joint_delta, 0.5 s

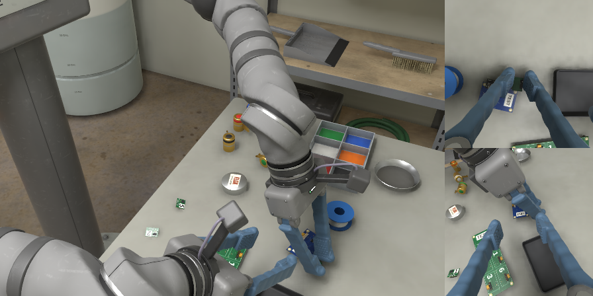R joints 58 25 -49 55 -97 81 -96, 695 -78 94, 12 84 -53, 99 -14 0, 54. L joints 75 0 -85 44 -143 80 25, 745 2 28, 37 -1 -93, -1 -100 0, 15. Camera 878 -421 613, -46 61 -65, 80 59 -1

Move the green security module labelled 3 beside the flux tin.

L513504499511504514498498
